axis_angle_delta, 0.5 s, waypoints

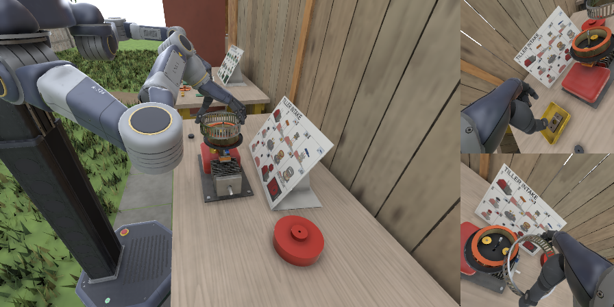R 477 -84 321, 0 -1 -100, 100 -3 0, 96, tips 15 -26 116, 22 118 117, 4 118 118, -12 113 118, -28 110 99. L 459 311 322, 0 0 -100, -91 41 0, 30, tips 15 -16 125, 15 -78 125, 7 -44 74, -10 -40 66, -21 -39 60. Base. Camera 380 -688 606, 18 81 -56, 98 -20 1

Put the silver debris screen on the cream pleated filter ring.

right position: 2.3 8.9 -0.1; rotation: 0.13 -0.13 0.98 1.9; thumb: -0.3 1.4 0.5; index: -0.1 -1.8 0.6; middle: 0.1 -0.9 0.2; ring: 0.1 -0.8 0.3; little: 0.0 0.0 0.0
left position: 0.0 0.1 0.0; gripper: 3.0; thumb: 0.0 0.0 0.0; index: 0.0 0.1 0.0; middle: 0.0 0.0 0.0; ring: 0.0 0.0 0.0; little: 0.0 0.0 0.0
base: 0.0 0.0 0.0
